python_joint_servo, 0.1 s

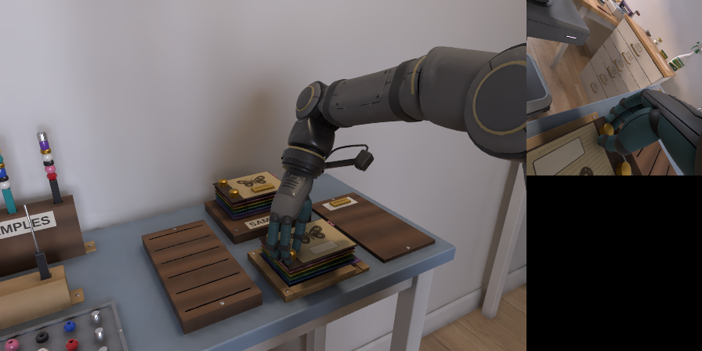R joints 30 43 26 69 14 90 -121, 495 -33 60, 0 0 -100, -36 93 0, 19, tips 13 24 105, 20 56 105, 5 55 105. Torso joints 426. Base. Camera 99 268 399, 77 -50 -40, -55 -84 -2
arm.servo_j([0.530, 0.758, 0.449, 1.200, 0.249, 1.569, -2.120])
arm.gripper.move(0.019)
arm.move_thumb(0.013, 0.024, 0.105)
arm.move_index(0.020, 0.056, 0.105)
arm.move_middle(0.005, 0.055, 0.105)
torso.move(0.426)
base.move(0.000, 0.000, 0.000)

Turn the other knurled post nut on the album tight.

arm.servo_j([0.431, 0.893, 0.475, 0.981, 0.072, 1.811, -2.362])
arm.gripper.move(0.011)
arm.move_thumb(0.013, 0.029, 0.105)
arm.move_index(0.020, 0.052, 0.105)
arm.move_middle(0.005, 0.050, 0.105)
